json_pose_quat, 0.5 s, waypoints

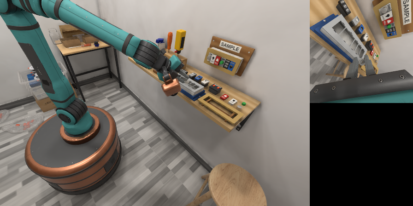R 636 -321 945, 81 -8 -59, 56 -20 80, 19. Base. Camera 279 -777 1290, 31 67 -67, 92 -39 4
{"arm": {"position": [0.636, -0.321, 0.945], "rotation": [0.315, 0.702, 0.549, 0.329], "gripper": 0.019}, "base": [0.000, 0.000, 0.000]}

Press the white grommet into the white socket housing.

{"arm": {"position": [0.543, -0.201, 0.940], "rotation": [0.417, 0.407, 0.761, 0.286], "gripper": 0.000}}
